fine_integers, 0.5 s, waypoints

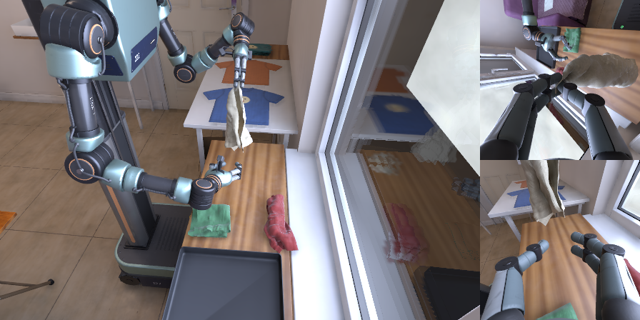R 396 -110 171, 24 91 -34, 97 -25 0, 34, tips 0 -26 146, 12 25 146, -12 25 146. L 410 98 392, 0 -75 -66, -13 65 -74, 0, tips 0 2 145, 12 -5 147, -12 -3 147. Base. Camera 488 -839 846, -6 75 -66, 100 8 1
39616,-11033,17061,-16797,-12962,-11727,3390,0,-2626,14568,1151,2464,14641,-1151,2483,14626,40962,9823,39170,1904,-28110,12721,0,0,208,14538,1151,-472,14663,-1151,-262,14656,0,0,0

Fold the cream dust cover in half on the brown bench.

39595,-11042,17071,-16796,-12962,-11729,3418,0,-2655,14574,1151,2497,14649,-1152,2516,14634,40990,9979,39173,-2671,-29364,13039,0,0,-2386,12794,1152,1578,13557,-1151,1777,13475,5,0,0
